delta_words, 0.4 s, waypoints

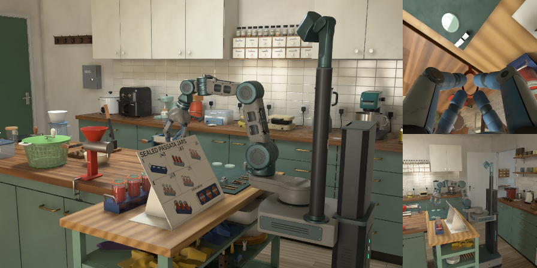R -136 353 1902, -33 94 13, -62 -10 -78, 23, tips 0 -20 156, 21 0 156, 0 21 156, -20 0 156. Base. Camera 578, 0 17 99, 100 -1 0

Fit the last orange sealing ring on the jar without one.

R left 40 up 12 near 90 tipnear 10 cw 21 tipright 3 close 15t500502499i497500499m500497499r503500499 B500500500
